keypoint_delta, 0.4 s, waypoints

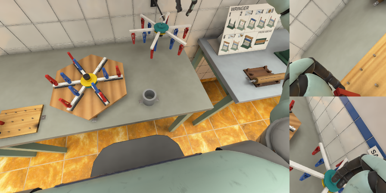R 158 236 513, 0 100 0, -71 0 70, 26, tips 13 20 105, 18 59 105, 3 59 105. L -690 516 157, 0 100 0, 18 0 -98, 3, tips 13 -27 105, 13 -48 106, 5 -37 62. Base. Camera 588, 2 88 48, 100 -2 0

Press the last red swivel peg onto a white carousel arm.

R501500500496500504502500497t500500500i500500500m500500500 L499500500501501505502501496t501485495i502513494m500500496 B500500500
